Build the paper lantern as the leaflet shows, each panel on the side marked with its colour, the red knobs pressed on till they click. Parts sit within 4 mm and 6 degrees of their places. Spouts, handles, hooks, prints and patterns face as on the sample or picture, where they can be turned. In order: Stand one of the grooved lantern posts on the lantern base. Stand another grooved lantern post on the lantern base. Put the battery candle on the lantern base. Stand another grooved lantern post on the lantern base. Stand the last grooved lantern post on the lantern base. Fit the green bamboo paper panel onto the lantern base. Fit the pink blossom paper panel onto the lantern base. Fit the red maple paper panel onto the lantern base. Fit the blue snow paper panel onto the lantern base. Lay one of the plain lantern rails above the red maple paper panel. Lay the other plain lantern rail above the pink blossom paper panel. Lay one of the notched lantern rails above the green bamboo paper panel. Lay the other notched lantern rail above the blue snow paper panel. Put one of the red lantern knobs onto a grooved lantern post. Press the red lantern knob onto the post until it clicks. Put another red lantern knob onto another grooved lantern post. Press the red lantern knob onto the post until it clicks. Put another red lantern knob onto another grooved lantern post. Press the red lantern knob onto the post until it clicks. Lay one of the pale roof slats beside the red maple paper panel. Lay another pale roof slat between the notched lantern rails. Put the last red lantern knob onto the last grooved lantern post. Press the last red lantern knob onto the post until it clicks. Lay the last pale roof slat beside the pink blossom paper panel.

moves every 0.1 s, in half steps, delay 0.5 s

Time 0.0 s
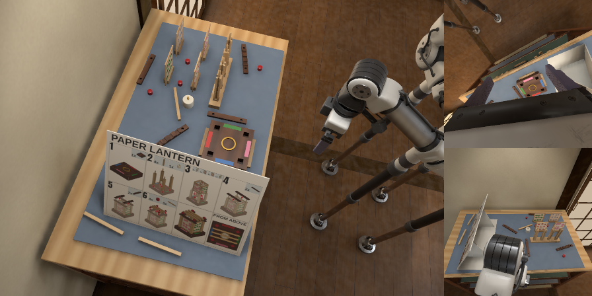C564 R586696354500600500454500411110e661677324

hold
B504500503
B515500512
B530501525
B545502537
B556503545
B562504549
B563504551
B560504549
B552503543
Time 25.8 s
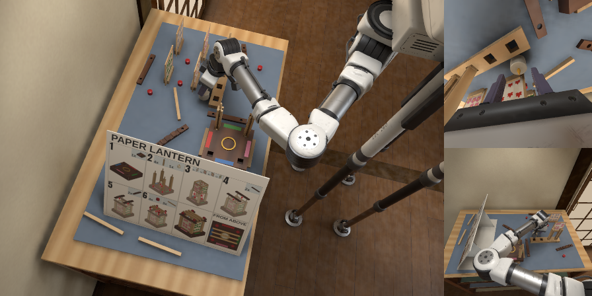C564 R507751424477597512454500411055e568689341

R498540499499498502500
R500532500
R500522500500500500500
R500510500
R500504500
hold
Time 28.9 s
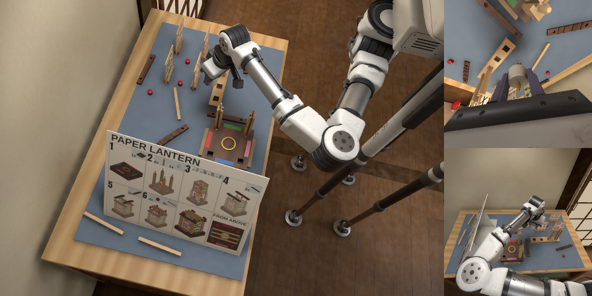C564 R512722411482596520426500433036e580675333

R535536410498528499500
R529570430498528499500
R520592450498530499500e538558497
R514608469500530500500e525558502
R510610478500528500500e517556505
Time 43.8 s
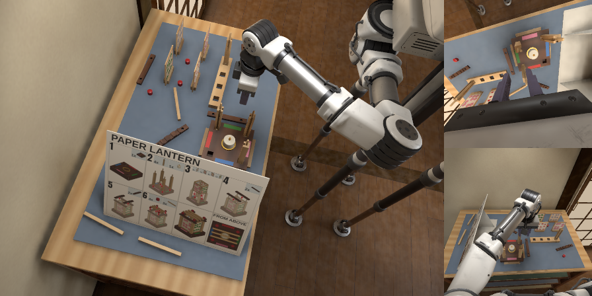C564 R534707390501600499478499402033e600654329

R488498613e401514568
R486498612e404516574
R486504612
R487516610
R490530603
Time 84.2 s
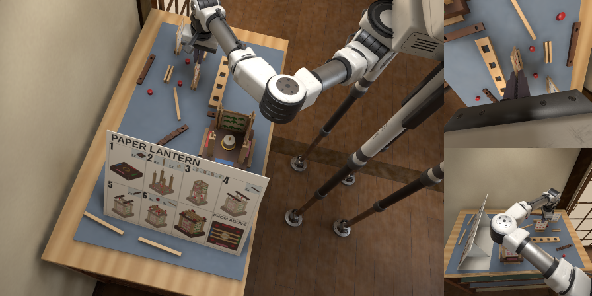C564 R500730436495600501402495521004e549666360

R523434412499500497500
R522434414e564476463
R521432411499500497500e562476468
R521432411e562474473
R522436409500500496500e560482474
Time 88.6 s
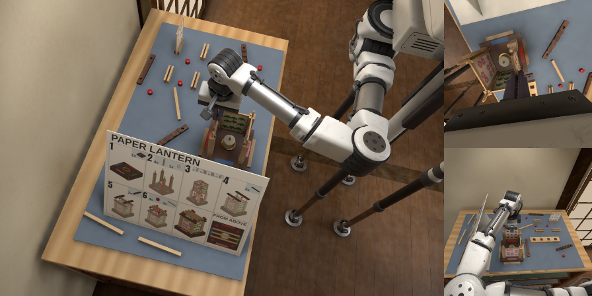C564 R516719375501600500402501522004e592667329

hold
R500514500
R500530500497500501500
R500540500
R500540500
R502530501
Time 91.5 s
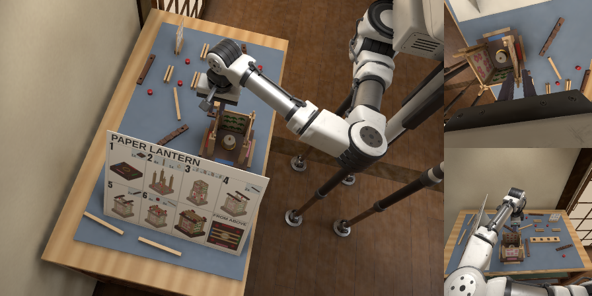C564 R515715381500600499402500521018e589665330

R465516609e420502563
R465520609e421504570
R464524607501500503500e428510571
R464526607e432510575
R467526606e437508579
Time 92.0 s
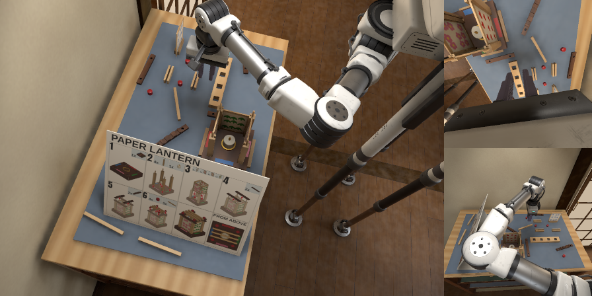C564 R506710408499600500402499521021e570659341

R466528607501500503500
R466528607
R466528607
R467530606501500503500e457512595
R466532603
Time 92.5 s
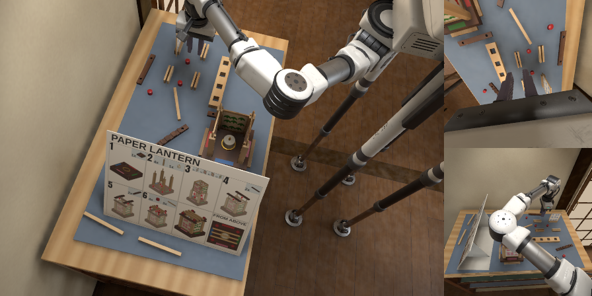C564 R497716435498600500402498521021e551660359

R468530597
R474528580
R482526556
R489518530
hold
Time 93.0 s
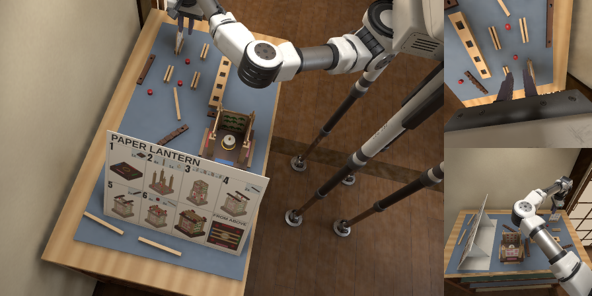C564 R488723462497600500402497521021e537665382

hold
hold
hold
R500512500499500502500
R498524499e502504496
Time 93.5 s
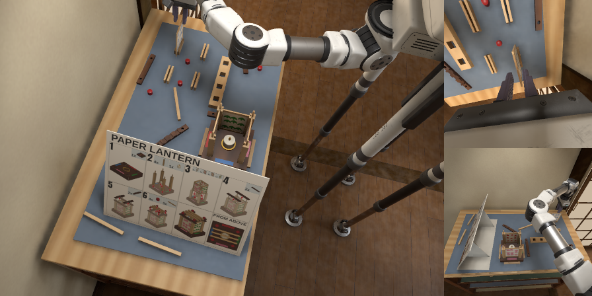C564 R483729478497600501402497521021e532669400

R500534500
R498534499
R500530500
R500518500
R500508500
hold
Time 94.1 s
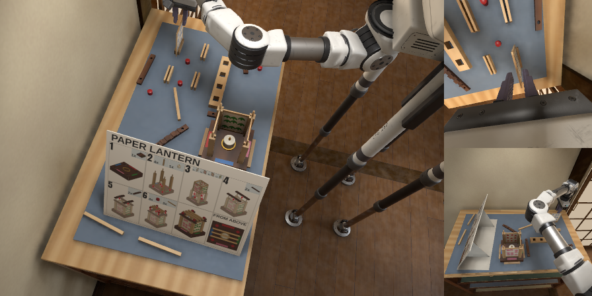C564 R483732477496600500402496521021e531670400

hold
R500500500502500501479
hold
hold
hold
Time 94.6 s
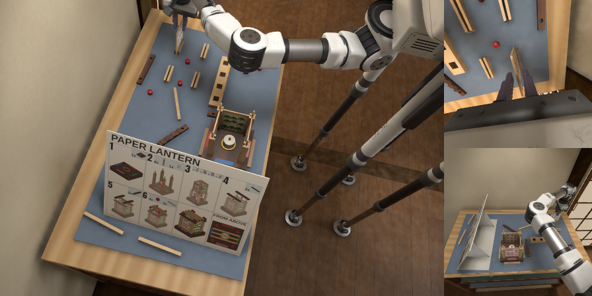C564 R483738477496600500402496521021e531673400

hold
hold
hold
hold
R500484500
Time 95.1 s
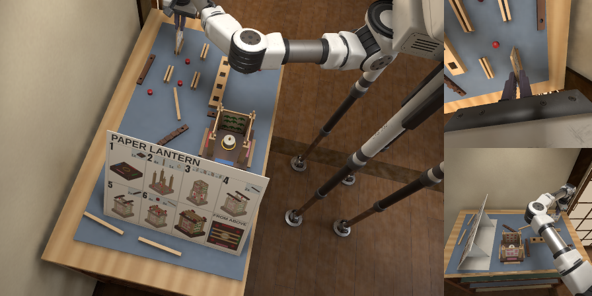C564 R483738477495600501402495521004e531673400

R502464496500498500500
R506440481498488499500e505466483
R515426461498478499500e512454464
R524424436501470498500e521448437
R530436415501464498500
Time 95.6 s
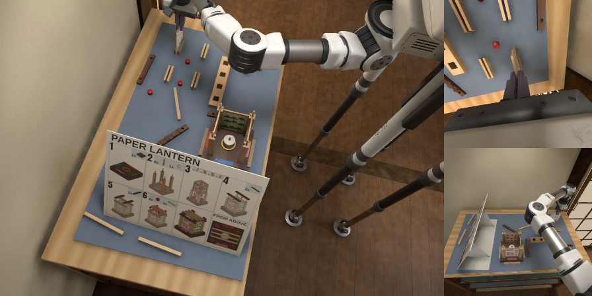C564 R483738477495600501402495521004e531673400

R534444401501460498500
R536450398499460497500
R537452396499460497500e548468410
R537454396499460497500e553468414
R538454397501460498500e561466415
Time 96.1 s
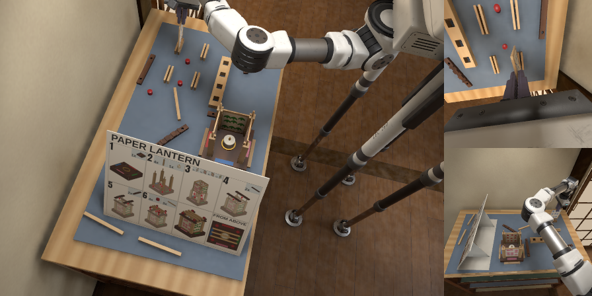C564 R485724470495600500400495508004e534665393

R539456395502462496500e566470420
R537454394502462496500
R537454396501460498500
R536454398501460498500
R538456399499462497500e578474442
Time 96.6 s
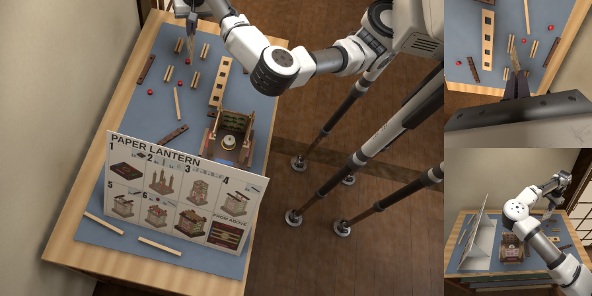C564 R494710445496600499404496473004e545656370

R538454397499462497500e582472446
R538454397501462498500e584474454
R537454396501460498500e585482456
R536454398501460498500e583482464
R536454398501462498500e581482470
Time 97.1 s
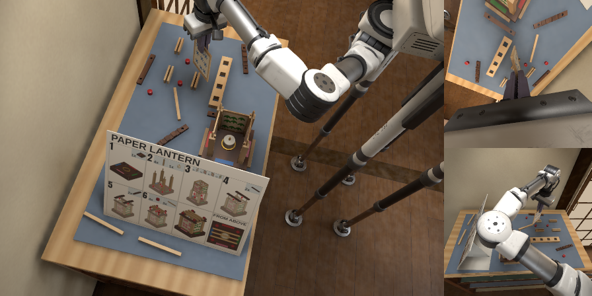C564 R504699419497600499418497442004e563650350

R536456398501462498500e581484474
R537462396501462498500e579488478
R537472396500462500500e576494481
R533498405500466500500e567506481
R528530421500472500500e556520481
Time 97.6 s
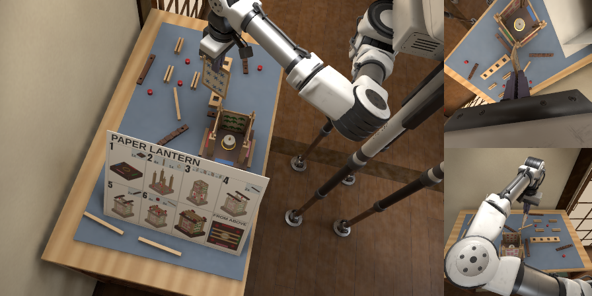C564 R514687393499600500443499418004e584644338

R516568453e535534480
R507590479e516540483
R501580498500500500500
R500554500
R500524500
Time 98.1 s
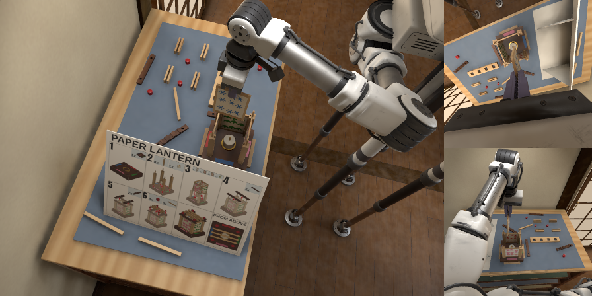C564 R524679367499600500472500404004e604643332

hold
hold
hold
R500506500499500497500
R502510501
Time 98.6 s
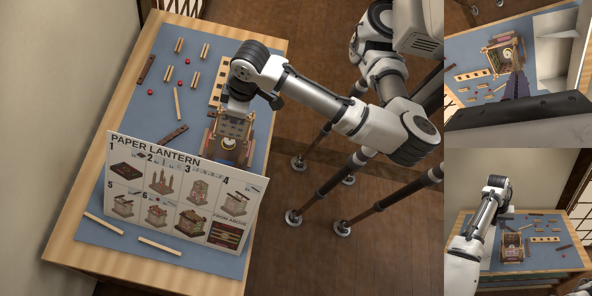C564 R526696361500600501479500402004e609651328

R500512500
R500510500
R500508500
R500508500
hold
R500502500
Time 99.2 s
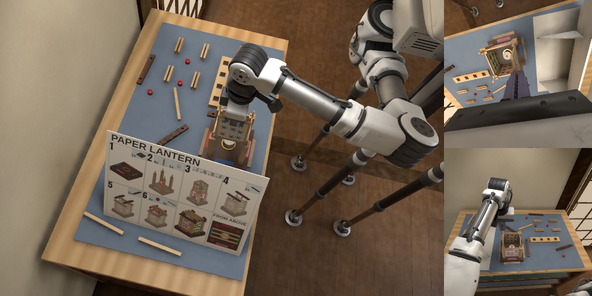C564 R526699361501600500479500402004e608652328

hold
hold
R500516500500498500500
R500536500
R500562500e503526493
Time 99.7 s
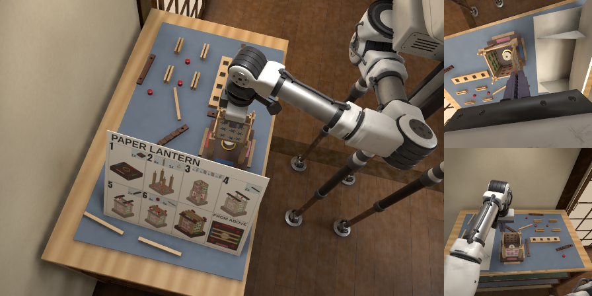C564 R526701361501600500479500402004e608653328

R500578500e504534491
R500572500e503528493
R500552500
R500526500499500502500
hold
hold
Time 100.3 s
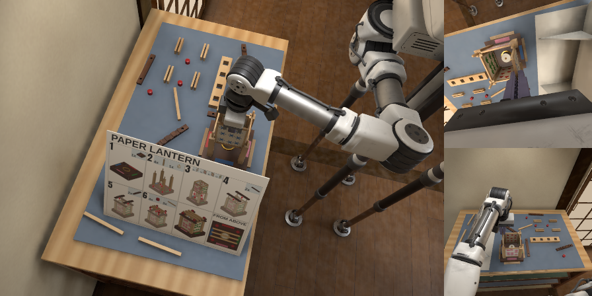C564 R526709361501600500480500402004e608656327

hold
hold
R500502500
R500506500501502498500
R500508500
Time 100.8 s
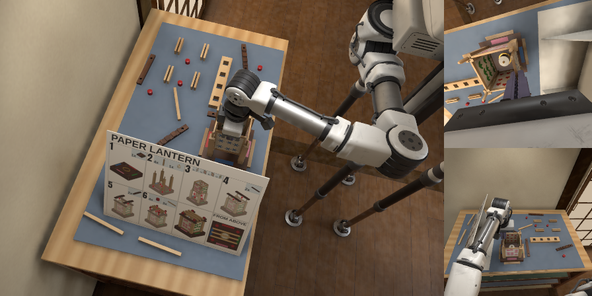C564 R526719361500600500480500402004e609661326

R500508500
R500506500
hold
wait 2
R502516501501500503500
R502530501
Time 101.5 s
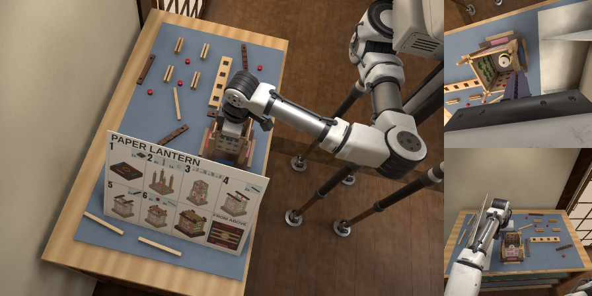C564 R526720360501600500479500402004e608662326

R500540500
R498540499
R500530500
R502518501
R500506500
hold
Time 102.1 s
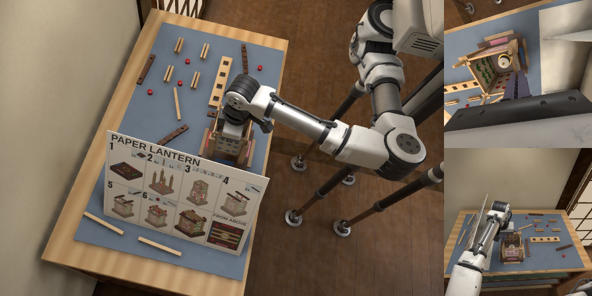C564 R526723361500600501479501402004e609664325

hold
R500500500500500500514
hold
hold
hold
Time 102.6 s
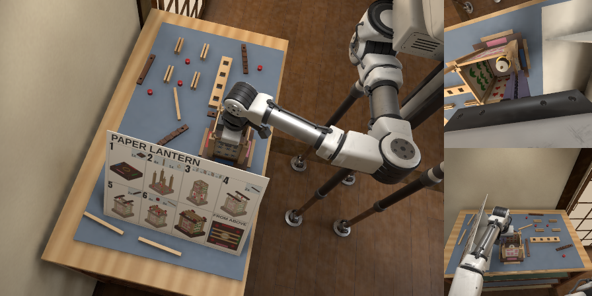C564 R526730361500600501479500402004e609668325

hold
hold
R500492500
R500476500e501478503
R495456515499500497500
R488440543
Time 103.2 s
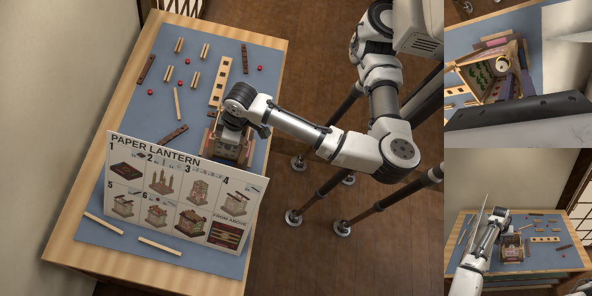C564 R526730360500600501479500402018e609668325

R479438574498498495512
R471444592499498493500
R468456604499498493500e409464533
R466468607499500493500e406466540
R468494604498500495500e407482542
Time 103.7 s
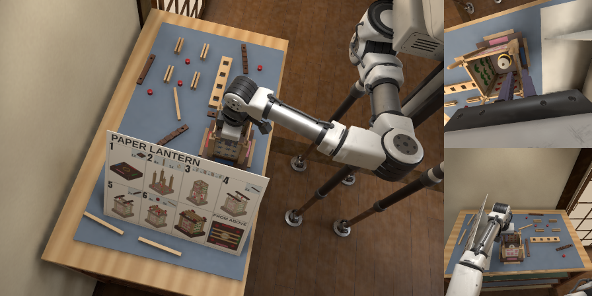C564 R525724362500600500479500402018e608664325

R471532596500500496500e413506540
R476570581501498494500e425526533
R483594558501498494500e435542528
R490608539498498495500e450552520
R494616524498500495500e461558516
